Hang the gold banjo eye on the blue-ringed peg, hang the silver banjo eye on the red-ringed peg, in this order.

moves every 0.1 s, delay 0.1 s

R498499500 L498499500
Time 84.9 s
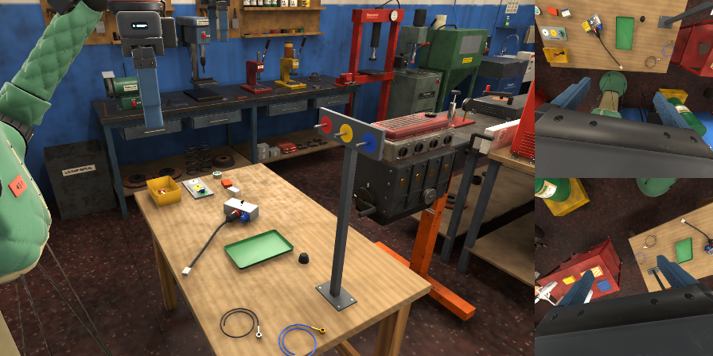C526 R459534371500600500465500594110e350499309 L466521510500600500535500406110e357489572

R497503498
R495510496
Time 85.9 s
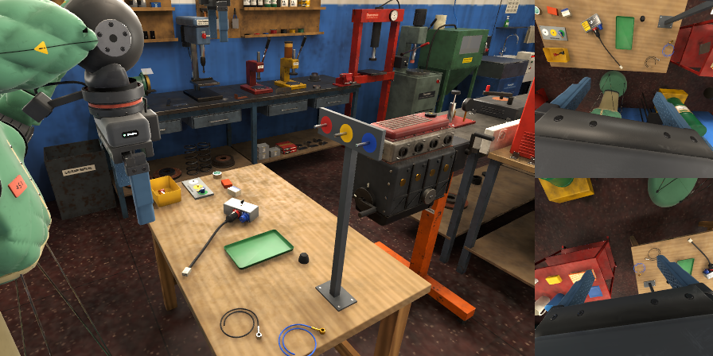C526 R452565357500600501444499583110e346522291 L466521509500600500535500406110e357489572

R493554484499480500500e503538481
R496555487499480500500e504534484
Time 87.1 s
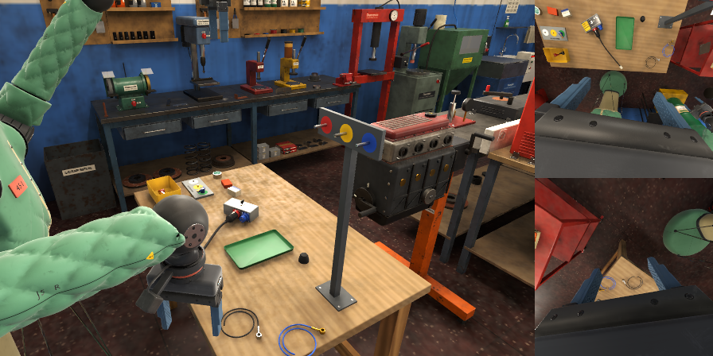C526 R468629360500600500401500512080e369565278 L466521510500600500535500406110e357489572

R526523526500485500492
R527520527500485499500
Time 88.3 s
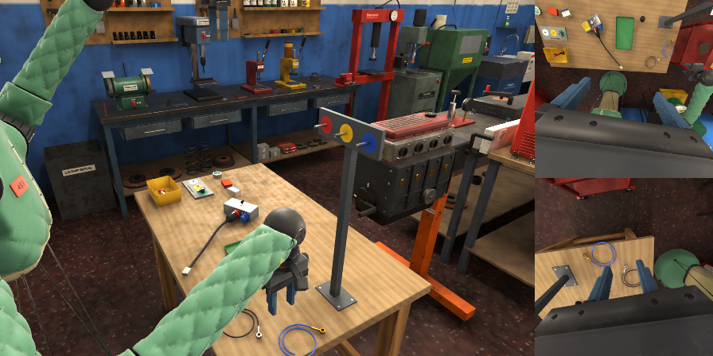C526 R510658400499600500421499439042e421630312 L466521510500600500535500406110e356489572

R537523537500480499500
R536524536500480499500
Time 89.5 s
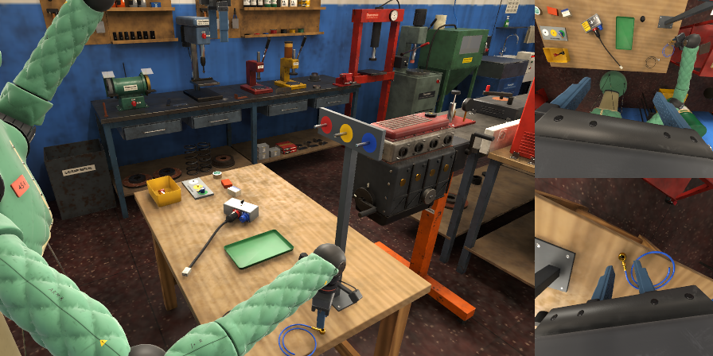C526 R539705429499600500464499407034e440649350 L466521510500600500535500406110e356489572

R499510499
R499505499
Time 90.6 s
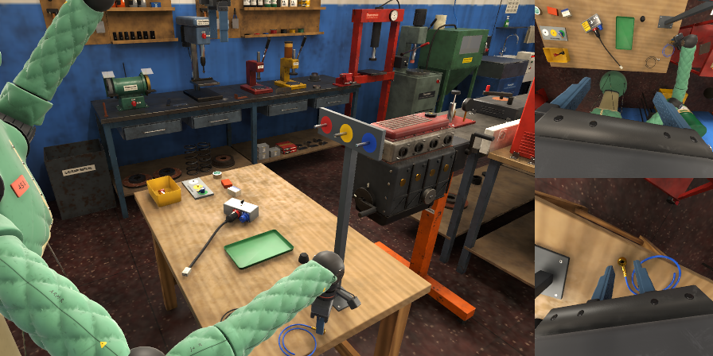C526 R539709429500600500463500407034e439651351 L466521510500600500535500406110e356489572

hold
R499498500
R499499500
R500501500500501500500
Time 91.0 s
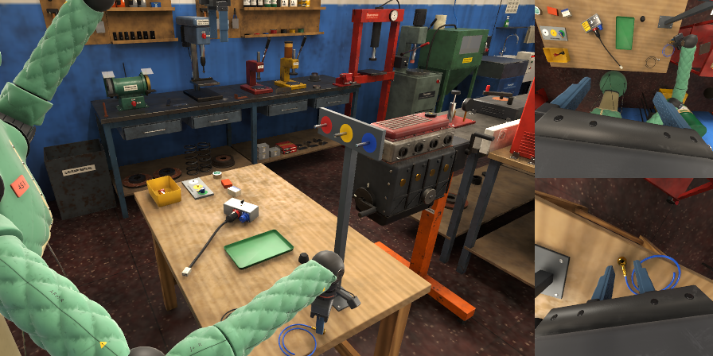C526 R539709429500600500463500407034e439651351 L466521510500600500535500406110e356489572

R500503501500502500500
R501503501500503500500
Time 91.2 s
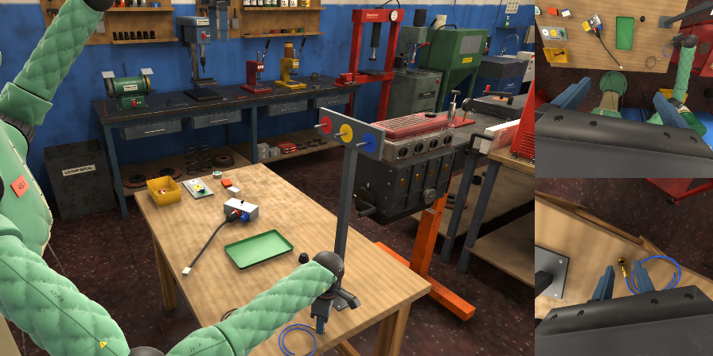C526 R539709429500600500463500407034e439651351 L466521510500600500535500406110e356489572

R500503501
R500503500
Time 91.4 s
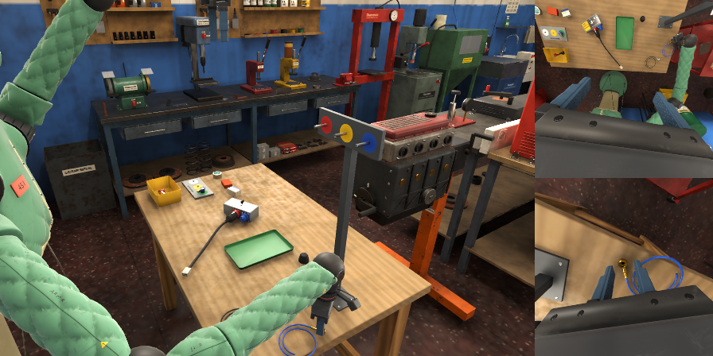C526 R540710429500600500461500408034e439652352 L466521510500600500535500406110e356489572

R499504500
R499503501
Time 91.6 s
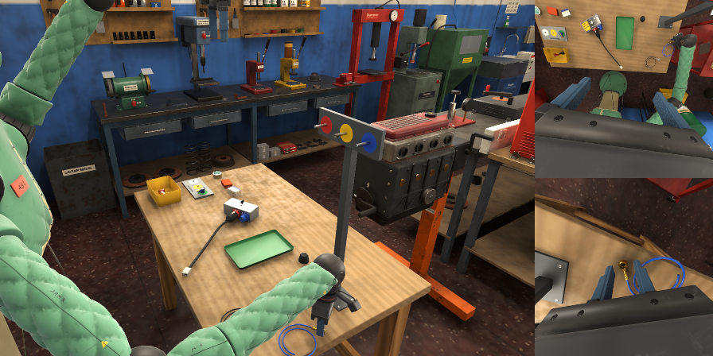C526 R540711429500600500460500408034e439652352 L466521510500600500535500406110e356489572

R499503501
R499503501
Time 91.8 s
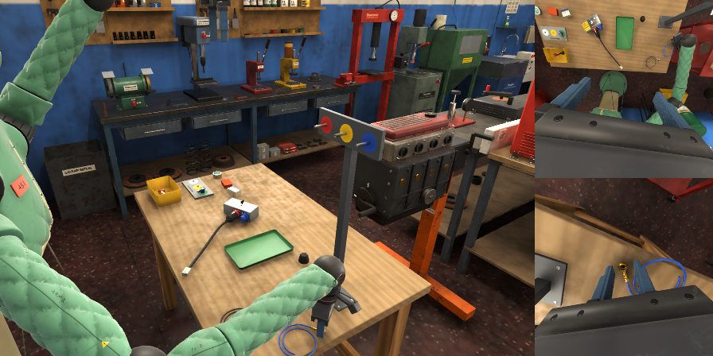C526 R540712429500600500460500408034e439653352 L466521510500600500535500406110e356489572

R499503501
R499503501
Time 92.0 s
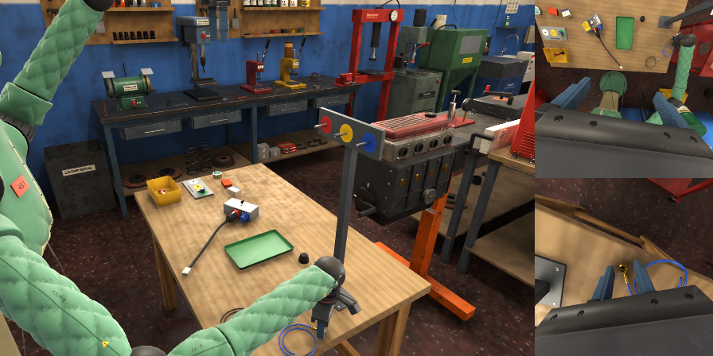C526 R540713429500600500460500408034e439653353 L466521510500600500535500406110e356489572

R499502500
R498502500
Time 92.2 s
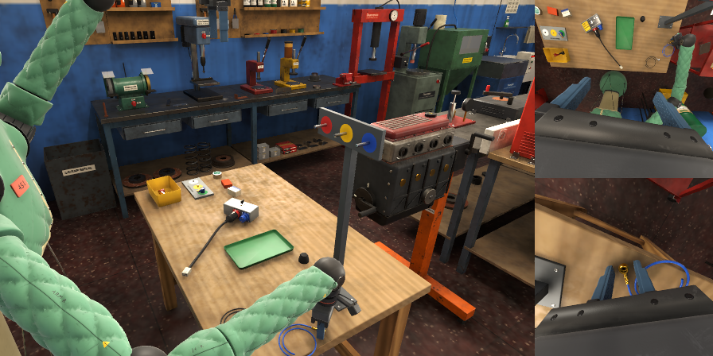C526 R540714429500600500460500408034e439653353 L466521510500600500535500406110e356489572

R498502501
R498498500
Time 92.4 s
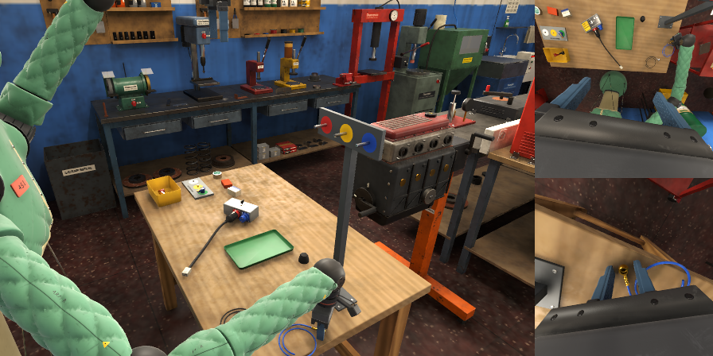C526 R540715429500600500461500408034e439653353 L466521510500600500535500406110e356489572

R498498500500500500500 L498499501
hold
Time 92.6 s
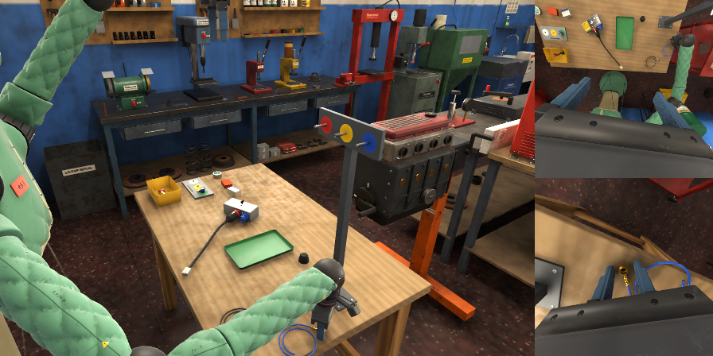C526 R540715429500600500460500408034e439654353 L466521510500600500535500406110e356489572

R499498501
hold
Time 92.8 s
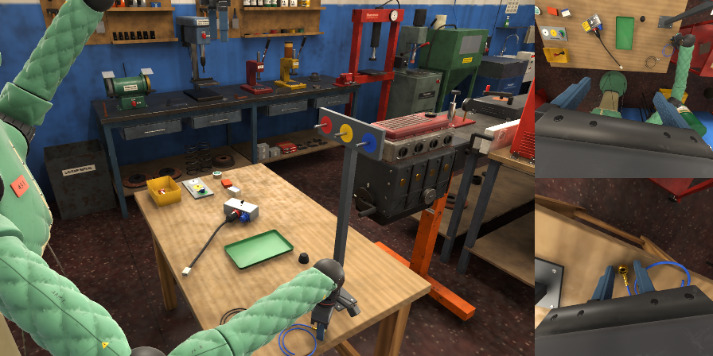C526 R540715429500600500460500408034e439654353 L466521510500600500535500406110e356489572

hold
R499498501500500500466
hold
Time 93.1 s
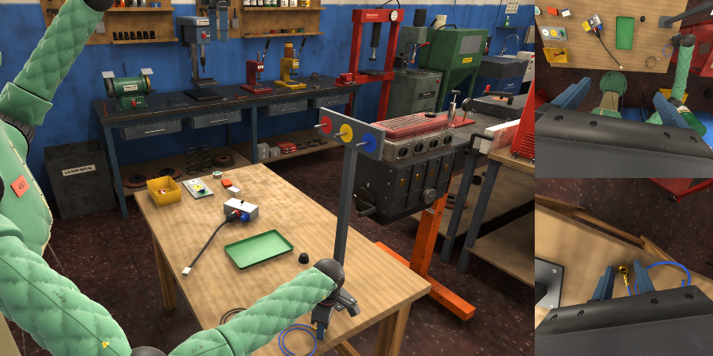C526 R540715429500600500460500408034e439654353 L466521510500600500535500406110e356489572

hold
hold
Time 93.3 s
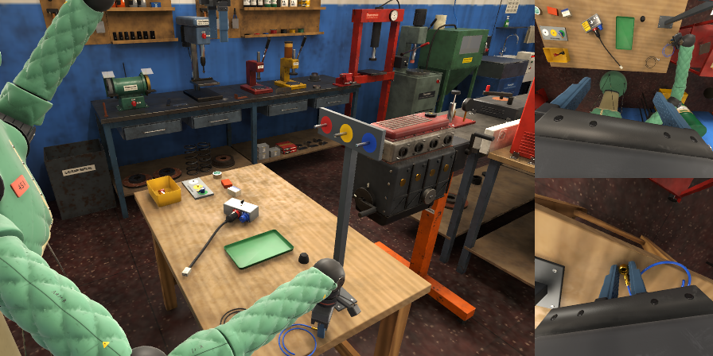C526 R540715430500600500460500408017e439654353 L466521510500600500535500406110e356489572

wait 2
R499492500
R498485500
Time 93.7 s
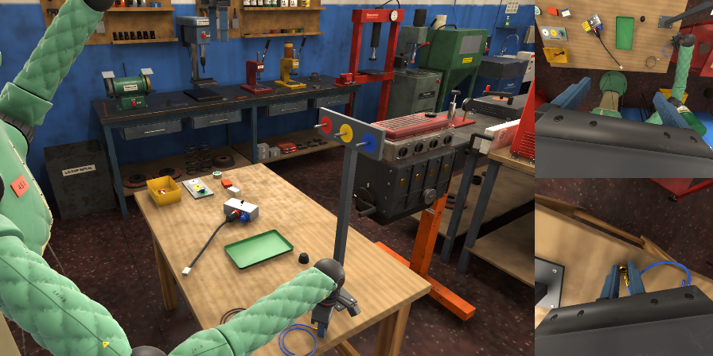C526 R540715430500600500460500408016e439654353 L466521510500600500535500406110e356489572

R499475500
R499467501
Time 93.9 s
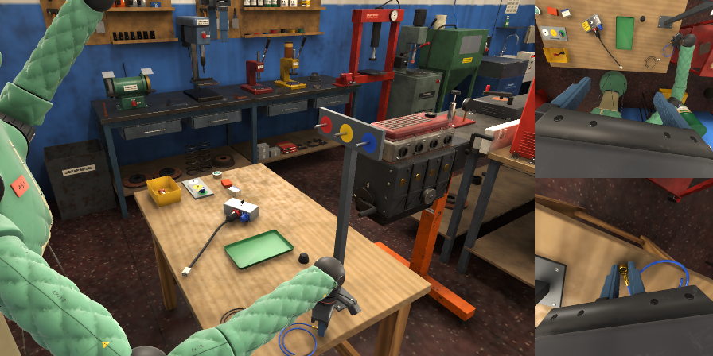C526 R540713429500600500460500408016e439653352 L466521510500600500535500406110e356489572

R499456500501500499500
R499449500501500497500
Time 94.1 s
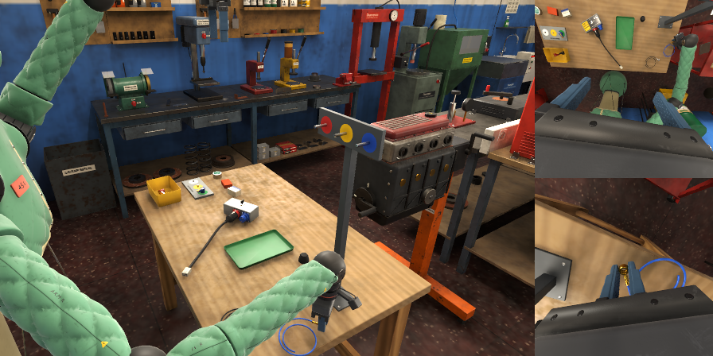C526 R540709430500600500461500408016e440651351 L466521510500600500535500406110e356489572

R499444500504498493500
R500442502507496488500
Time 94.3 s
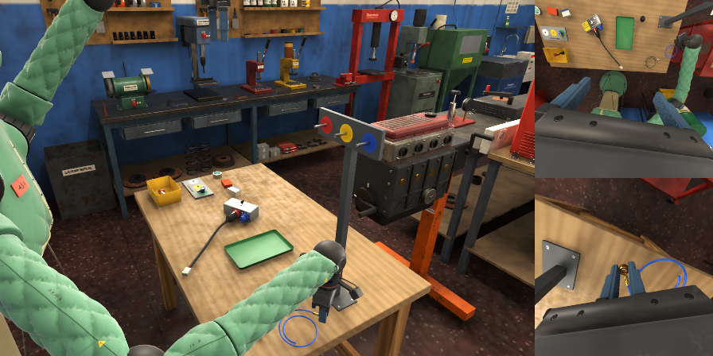C526 R540697429502600501460502408016e440648349 L466521510500600500535500406110e356489572

R500441501509495483500
R499440502510495480500
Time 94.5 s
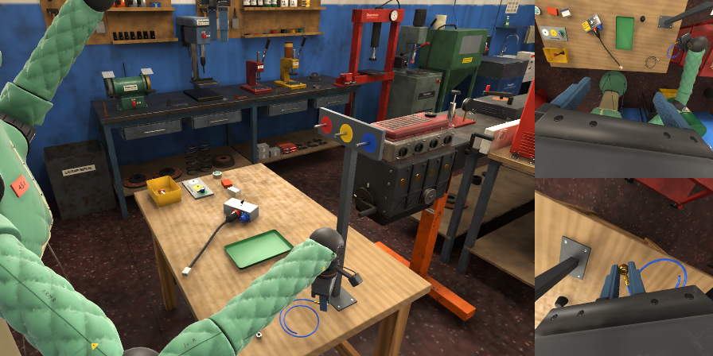C526 R540686430510599505463509407016e439645344 L466521510500600500535500406110e356489572

R498441502511494479500
R497440501511494479500
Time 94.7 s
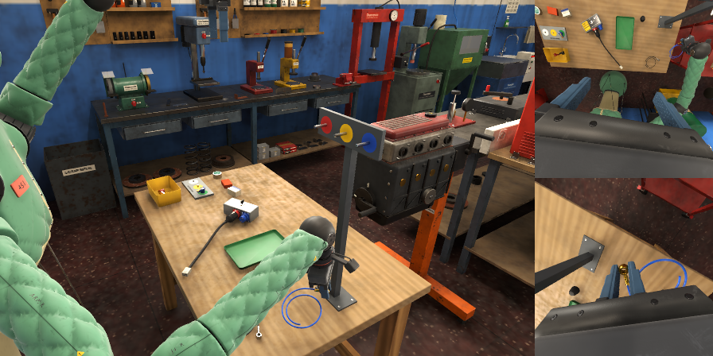C526 R540674430523597513469520407016e436642338 L466521510500600500535500406110e356489572

R495440500510494478500
R494441500509495479500
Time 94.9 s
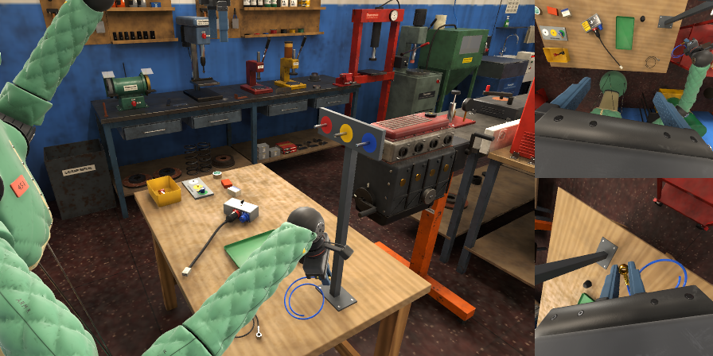C526 R540665430533592519475528408016e433640331 L466521510500600500535500406110e356489572

R494441500509495478500
R493440500509495478500
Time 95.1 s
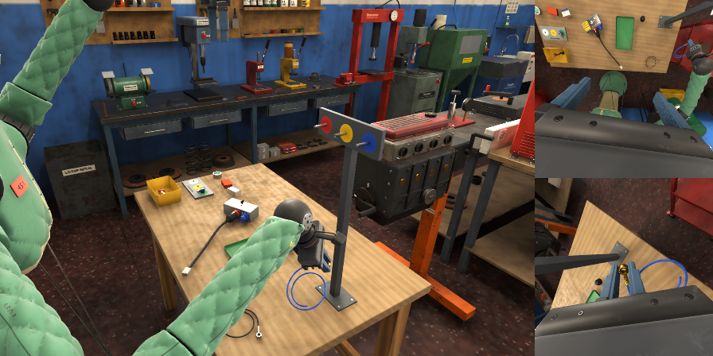C526 R539653430546585526483538409016e429638325 L466521510500600500535500406110e356489572

R492438499508496477500
R492438499508496477500
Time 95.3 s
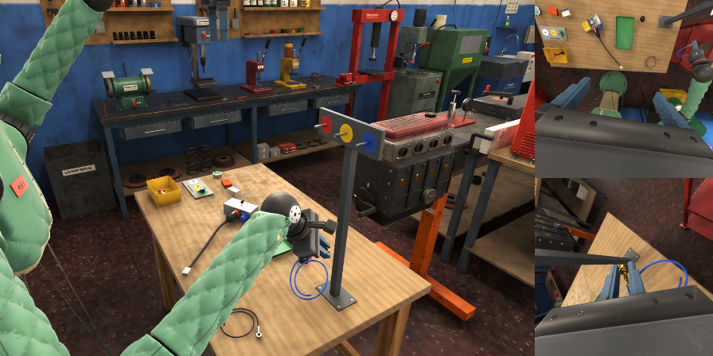C526 R538638430560572535495547412016e426635320 L466521510500600500535500406110e356489572

R492438499508496477500
R492438499508497477500
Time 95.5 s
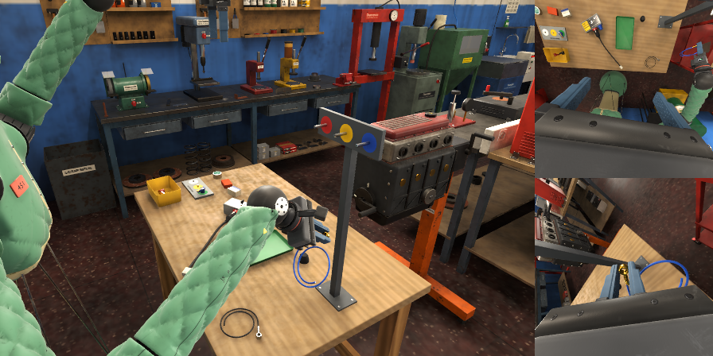C526 R537629429567563538502550413016e423633315 L466521510500600500535500406110e356489572

R491438498507497477500
R490437498507498476500
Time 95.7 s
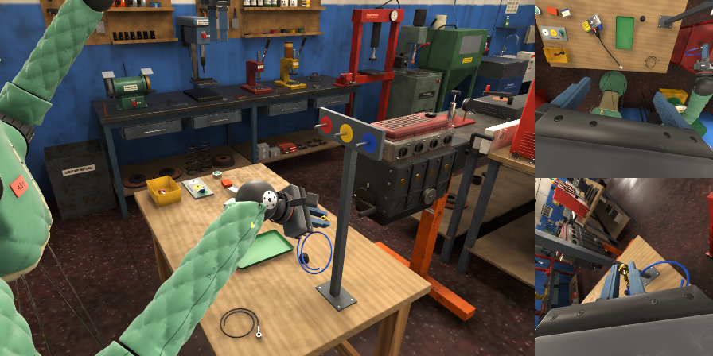C526 R536616429575550544513554417016e420631311 L466521510500600500535500406110e356489572

R490438498507498476500
R492439499507499477500
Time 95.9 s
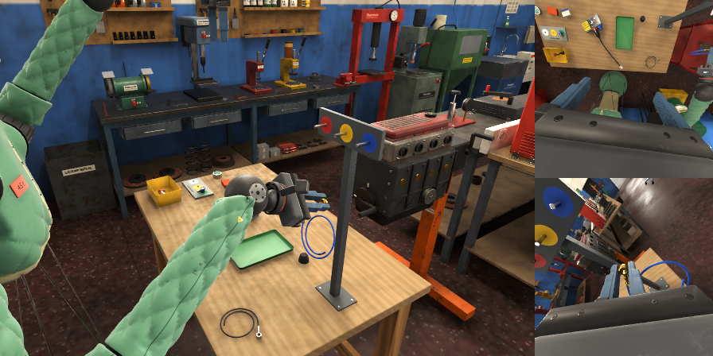C526 R533600428582530548526554420016e417630309 L466521510500600500535500406110e356489572

R500440503506499480500e509512513
R510447509504500485500e520514524
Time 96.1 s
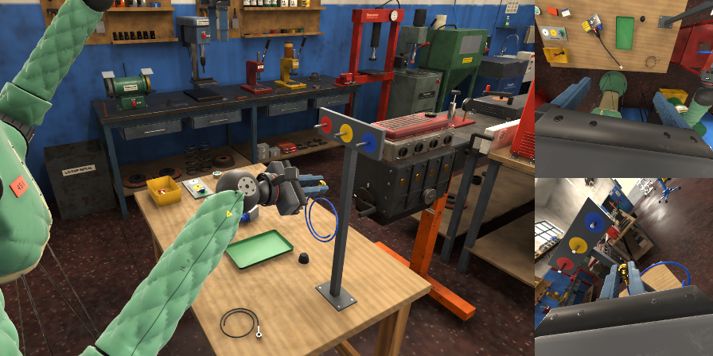C526 R532591428585518550534554423016e416630308 L466521510500600500535500406110e356489572

R520463515503500491500e527513532
R525479517
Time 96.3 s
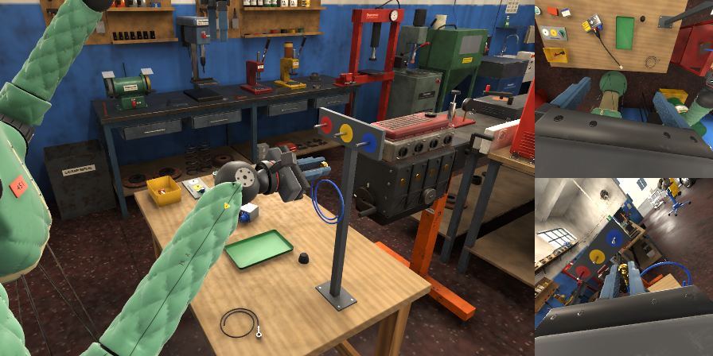C526 R532580429586505551541552425016e419632311 L466521510500600500535500406110e356489572

R523492515
R515496510
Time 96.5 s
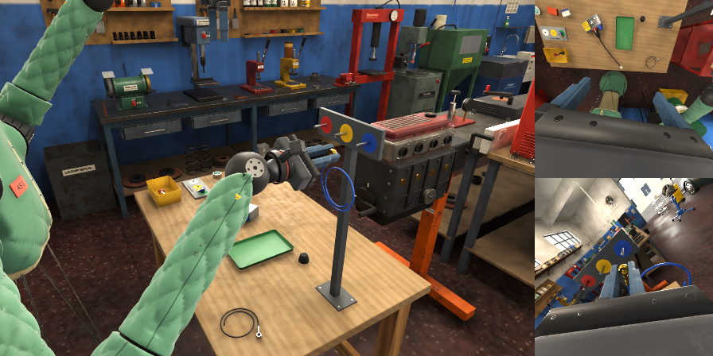C526 R537573432586500551544551426016e425633317 L466521510500600500535500406110e357489572

R507497506
R502498503
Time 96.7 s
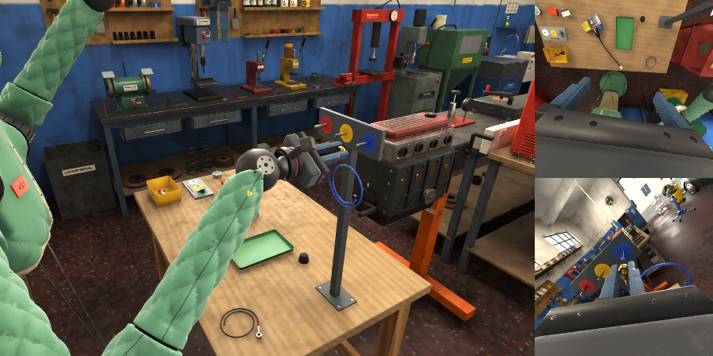C526 R542573434586500551544551426016e427634321 L467521510500600500535500406110e356489572

R500498501
hold
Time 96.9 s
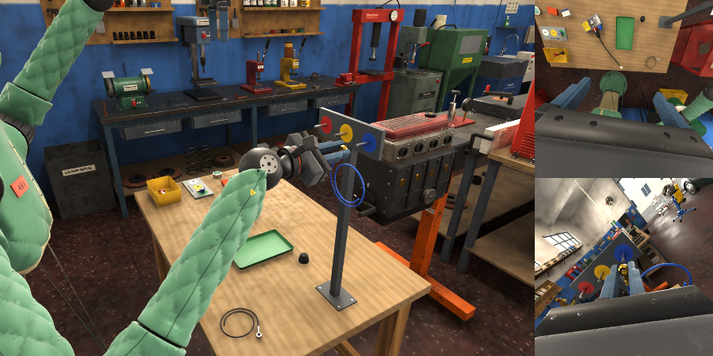C526 R544572435586500551544551426016e428634322 L466521510500600500535500406110e356489572

hold
R499499501
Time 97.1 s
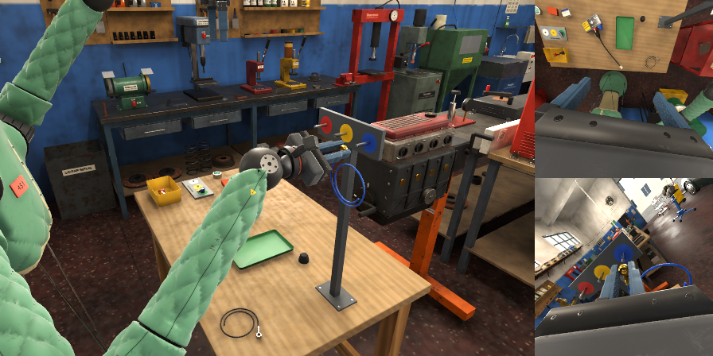C526 R544572435586500551544551426016e428634322 L466521510500600500535500406110e356489572

hold
R498498501
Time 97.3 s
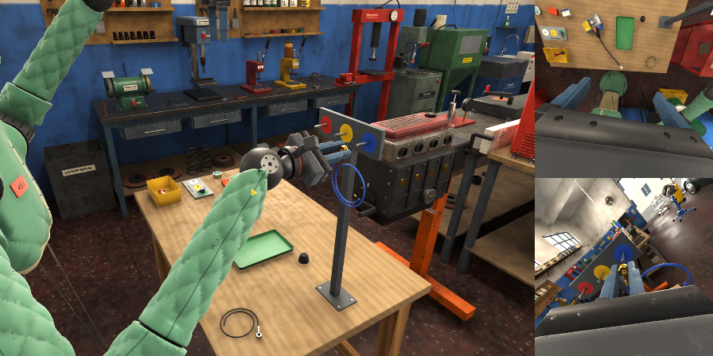C526 R544573436586500551544551426016e428634322 L466521510500600500535500406110e356489572

hold
R497498502
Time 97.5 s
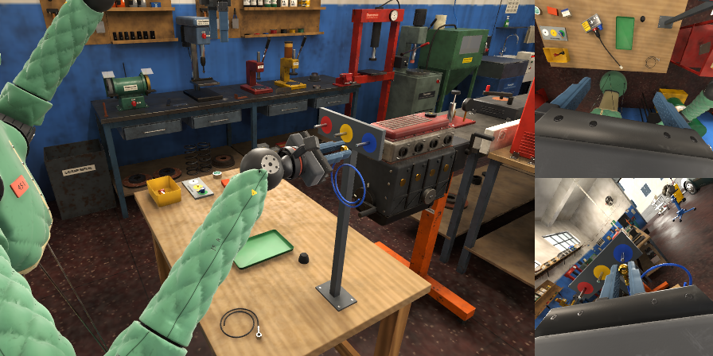C526 R544573436586500550544551426016e428634322 L466521510500600500535500406110e356489572

hold
hold
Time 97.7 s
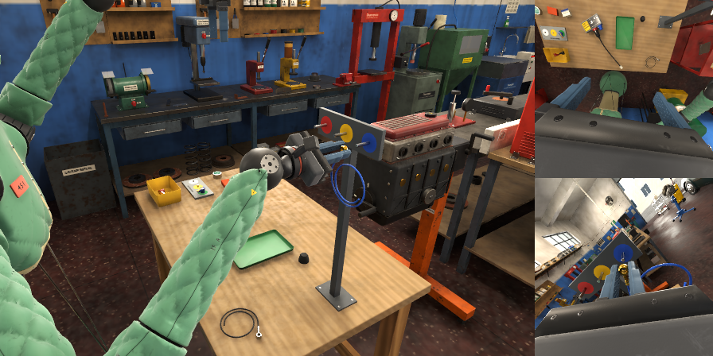C526 R544573436586500550544551426016e429634322 L466521510500600500535500406110e356489572

hold
R502498503
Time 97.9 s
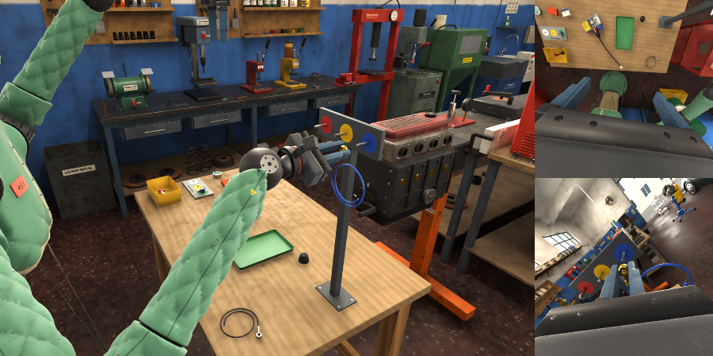C526 R544573436586500550543551426016e429634322 L466521510500600500535500406110e356489572

R505498506
R507499508
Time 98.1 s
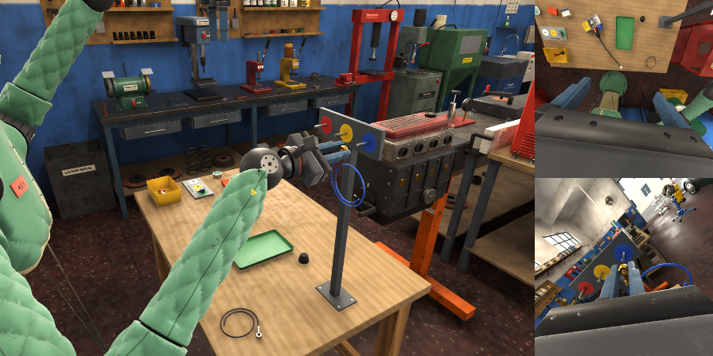C526 R545573436586500550543551426016e429634322 L466521510500600500535500406110e356489572

R506499508500500499500
R505498507
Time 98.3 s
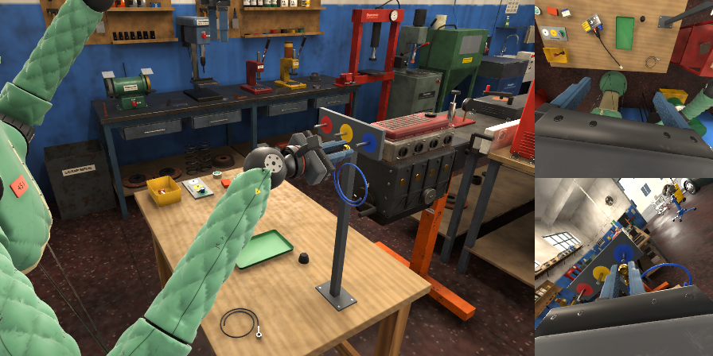C526 R547573438586500550543551426016e430634324 L466521510500600500535500406110e356489572

R505498505
R504498504
